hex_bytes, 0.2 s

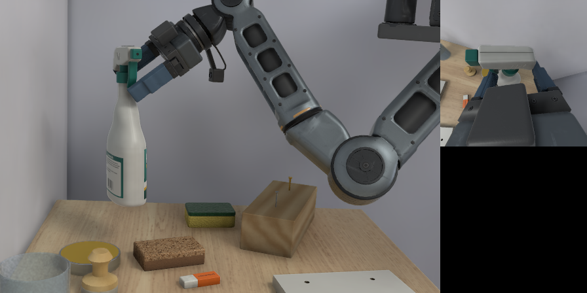R -148 122 1014, -76 62 -18, -43 -28 86, 75. Camera 410, 1 22 98, 100 -6 0

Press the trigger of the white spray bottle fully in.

86F5D77837217B7899546
